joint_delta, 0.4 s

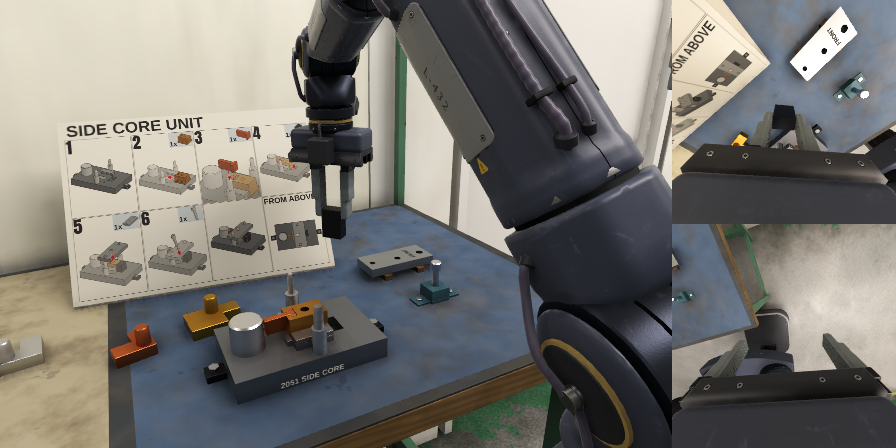R joints -4 7 17 85 -21 96 20, 393 -209 310, 0 0 -100, 0 -100 0, 110. L joints 3 31 -1 77 -21 72 -37, 534 293 137, 0 0 -100, -64 -77 0, 32. Torso joints 487. Base. Camera -128 448 363, 91 -22 -35, -24 -97 -3

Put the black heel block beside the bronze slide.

L540381529624488492313468 B500500500
